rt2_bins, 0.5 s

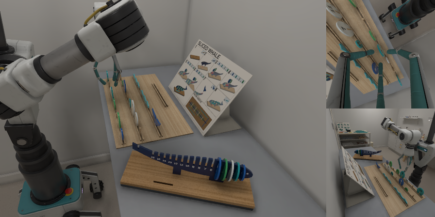R 384 73 966, -1 0 -100, -50 87 0, 46, tips 0 -29 200, 26 15 199, -26 15 200. Base. Camera 322 -785 1429, 29 76 -59, 95 -32 5

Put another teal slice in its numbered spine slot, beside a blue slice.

0 128 128 125 128 128 128 189 128 129 128 127 128 128 129 127 128 128 128 128
